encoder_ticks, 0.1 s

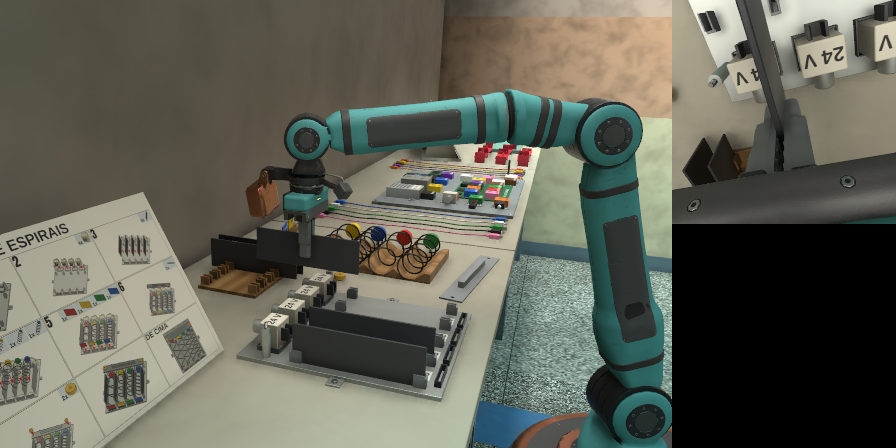R joints -9 10 87 0 83 22, 750 110 972, 0 0 -100, 23 97 0, 3. Base. Camera 543 1214 1348, 13 -95 -27, -99 -14 2
1945,2158,3038,2046,2994,2300,3,0,0,2048

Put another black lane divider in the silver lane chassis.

1898,2109,3098,2046,2985,2340,0,0,0,2048
